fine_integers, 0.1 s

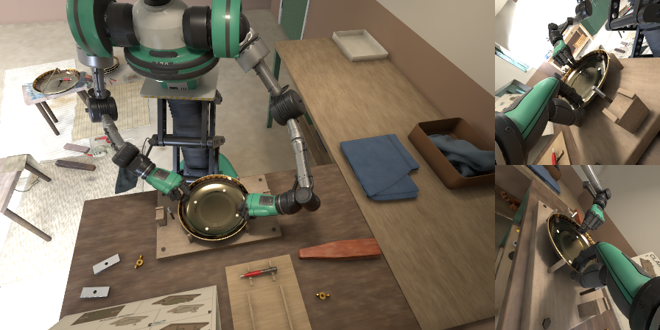R 422 66 45, 20 25 -95, 22 93 29, 1, tips 17 41 124, 24 57 125, 7 57 124, -10 43 56, -22 42 51. L 473 290 45, 7 -34 -94, 20 93 -32, 2, tips 15 -36 125, 23 -52 125, 6 -53 126, -10 -43 56, -22 -42 51. Base. Camera 841 286 796, -60 -1 -80, -4 100 2
42186,6612,4503,3644,29217,4152,114,1651,4090,12429,2369,5690,12480,730,5717,12431,-1001,4307,5587,-2166,4208,5051,47292,28958,4497,2856,29795,-5149,153,1474,-3587,12465,2264,-5194,12530,608,-5285,12620,-975,-4326,5634,-2163,-4210,5114,0,0,0

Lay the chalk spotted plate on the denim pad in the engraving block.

42203,6633,4482,3640,29234,4113,515,1651,3890,12329,2373,5922,12492,732,5940,12442,-1012,4314,5570,-2158,4167,5090,47296,28994,4411,2859,29801,-5111,591,1474,-3387,12465,2270,-5409,12539,608,-5685,12620,-988,-4294,5642,-2129,-4213,5112,3,-1,-2
